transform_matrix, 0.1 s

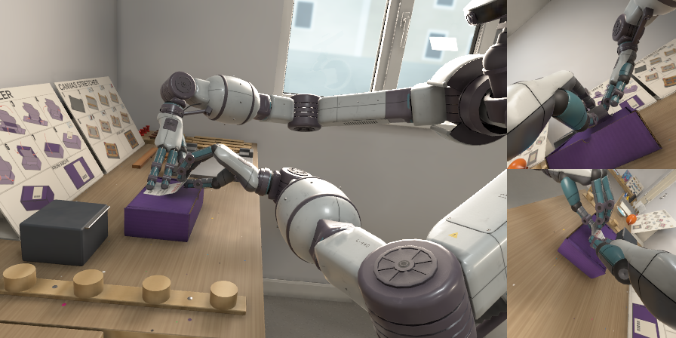R 886 -154 895, 15 -6 -99, -6 100 -7, 38, tips 73 128 92, 37 179 118, 6 194 121. L 802 -26 941, 87 -2 -49, -49 1 -87, 1, tips 22 -46 153, 30 -67 154, 5 -68 155. Base. Camera 670 816 1227, -2 -96 -28, -99 0 10
right matrix: -0.986 -0.058 0.154 0.886 -0.068 0.996 -0.058 -0.154 -0.150 -0.067 -0.986 0.895; gripper: 0.038; thumb: 0.073 0.128 0.092; index: 0.037 0.179 0.118; middle: 0.006 0.194 0.121
left matrix: -0.026 -0.489 0.872 0.802 -1.000 0.010 -0.025 -0.026 0.003 -0.872 -0.490 0.941; gripper: 0.001; thumb: 0.022 -0.046 0.153; index: 0.030 -0.067 0.154; middle: 0.005 -0.068 0.155
base: 0.000 0.000 0.000

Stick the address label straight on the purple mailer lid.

right matrix: -0.986 -0.062 0.152 0.887 -0.083 0.987 -0.137 -0.158 -0.142 -0.148 -0.979 0.883; gripper: 0.023; index: 0.039 0.172 0.126; middle: 0.010 0.180 0.136
left matrix: -0.026 -0.527 0.849 0.805 -1.000 0.011 -0.024 -0.026 0.003 -0.850 -0.527 0.940; gripper: 0.015; thumb: 0.021 -0.037 0.153; index: 0.030 -0.076 0.154; middle: 0.005 -0.076 0.155
